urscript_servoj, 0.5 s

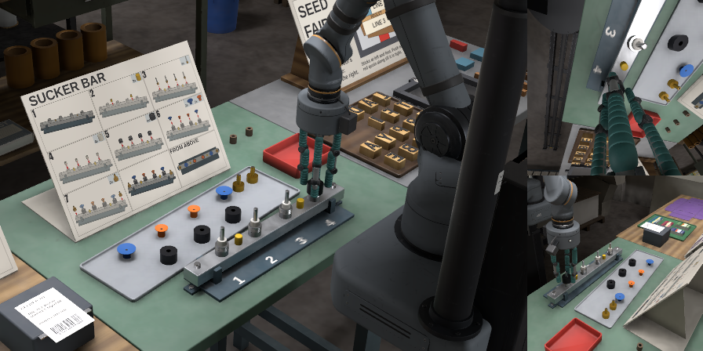R joints 59 -54 28 126 -8 30 -167, 439 -159 85, 0 0 -100, 42 91 0, 42. Torso joints 823. Camera -469 1064 1046, 55 -64 -53, -74 -67 5
servoj([1.0227, -0.9406, 0.4970, 2.2034, -0.1396, 0.5155, -2.9144])
rq_move(172)
set_torso([0.823])

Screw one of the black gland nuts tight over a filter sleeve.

servoj([1.0224, -0.9404, 0.4966, 2.2038, -0.1392, 0.5153, -2.9125])
rq_move(209)
